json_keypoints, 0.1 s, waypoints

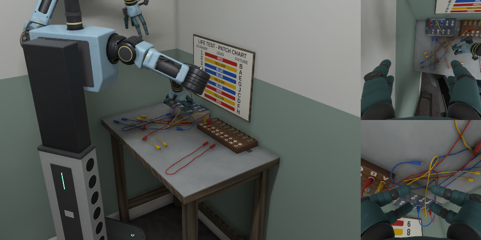R 416 -289 123, 35 11 -93, -8 99 9, 30, tips 19 -23 109, 19 23 109, -19 23 109, -19 -23 109. L 445 -61 500, 29 2 -96, -51 -84 -17, 112, tips 19 66 131, 19 -66 131, -19 -66 131, -19 66 131. Base. Camera -1132 -926 853, 84 34 -43, 37 -93 -2
{"right": {"points": [373.4, -302.5, 234.2, 417.7, -314.1, 120.4, 413.8, -264.0, 125.0], "thumb": [18.6, -23.2, 109.4], "index": [18.6, 23.4, 108.8], "middle": [-18.6, 23.2, 108.8], "ring": [-18.6, -22.7, 108.7]}, "left": {"points": [411.0, -63.4, 614.9, 411.6, -116.8, 488.9, 479.4, -6.1, 511.1], "thumb": [18.6, 66.1, 131.1], "index": [18.6, -66.1, 131.0], "middle": [-18.6, -66.1, 131.0], "ring": [-18.6, 66.1, 131.0]}, "base": [0.0, 0.0, 0.000]}

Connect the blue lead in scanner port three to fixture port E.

{"right": {"points": [383.4, -314.8, 208.7, 420.7, -325.9, 92.3, 385.7, -289.1, 88.7], "thumb": [18.6, -23.6, 109.2], "index": [18.6, 23.7, 108.7], "middle": [-18.6, 23.3, 108.6], "ring": [-18.6, -22.7, 108.9]}, "left": {"points": [412.9, -63.3, 615.2, 412.3, -117.0, 489.3, 479.4, -5.7, 510.4]}, "base": [0.4, 0.2, 0.001]}
